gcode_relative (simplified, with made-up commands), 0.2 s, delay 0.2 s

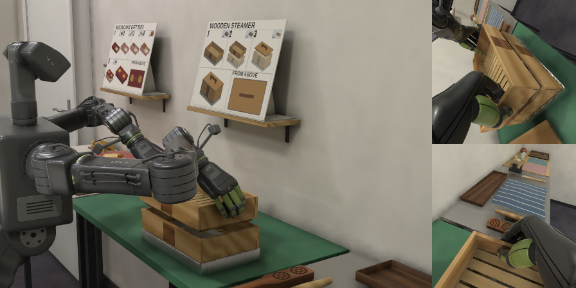R 470 -318 159, 48 6 -87, 11 -99 -1, 2, tips 15 43 124, 20 60 125, 4 60 124, -13 61 121, -28 59 109. L 390 -25 161, 48 5 -88, -8 100 1, 2, tips 15 -37 124, 21 -54 125, 4 -54 126, -12 -54 122, -28 -51 110. Base. Camera -267 -1505 597, 49 85 -19, 87 -50 0

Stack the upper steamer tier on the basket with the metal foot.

T1 G91 G1 X-0.5 Y0.3 Z-7.1 A0.3 B0.5 C0.1 S0.3
T2 G91 G1 X-0.7 Y0.2 Z-4.5 A0.3 B0.5 C0.1 S0.0
